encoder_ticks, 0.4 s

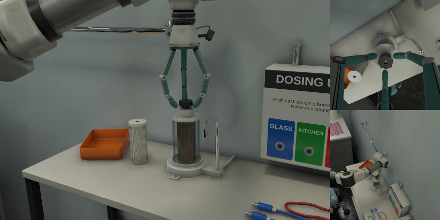R joints -31 122 30 88 -65 81 -9, 538 -407 194, 0 0 -100, -92 -39 0, 46, tips 0 -29 199, 25 15 200, -26 15 199. Torso joints 282. Base. Camera -349 -748 456, 87 39 -28, 40 -91 -3
1696,3436,2393,3046,1313,2972,1942,46,0,-29,199,25,15,200,-26,15,199,282,0,0,2048

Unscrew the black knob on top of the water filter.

1736,3476,2308,3047,1367,2930,2620,46,0,-29,199,25,15,200,-26,15,200,282,0,0,2048
